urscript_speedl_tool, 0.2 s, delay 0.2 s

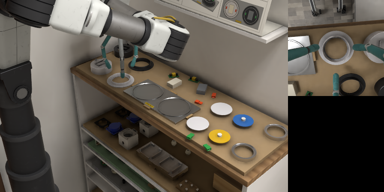R -99 760 1354, 0 100 0, -13 0 99, 87, tips 0 -50 200, 44 25 199, -43 25 199. Base. Camera 1688, -1 55 84, 100 2 0

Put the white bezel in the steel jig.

speedl(in_tool([-0.002, 0.000, 0.063, 0.00, 0.00, 0.00]), a=5)
rq_move(127)
set_thumb([0.000, 0.000, 0.000])
set_index([0.000, 0.000, 0.000])
set_middle([0.000, 0.000, 0.000])
set_base([0.000, 0.000, 0.00])
